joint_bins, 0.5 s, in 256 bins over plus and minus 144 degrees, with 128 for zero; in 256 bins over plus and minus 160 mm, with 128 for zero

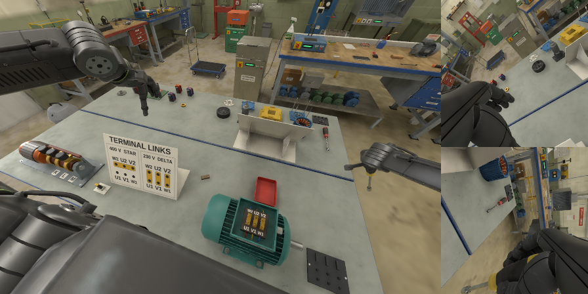R joints 94 52 -121 85 37 -57 49, 614 -424 305, -1 -60 -80, 100 1 -1, 21, tips 14 19 105, 21 48 105, 4 57 105, -10 47 102, -23 47 92. L joints 8 110 4 124 84 -64 53, 445 369 528, 0 0 -100, -98 -21 0, 81, tips 13 10 103, 18 -89 104, 3 -90 105, -11 -90 102, -24 -88 86. Torso joints 934. Base. Camera 128 25 800, 61 21 -77, 33 -94 0

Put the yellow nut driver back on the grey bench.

128 129 128 129 128 128 128 19 128 128 128 128 128 128 128 128 128 128 128 128 128 128 128 130 128 127 129 128 127 128 255 128 128 128 128 128 128 128 128 128 128 128 128 128 128 128 128 191 142 128
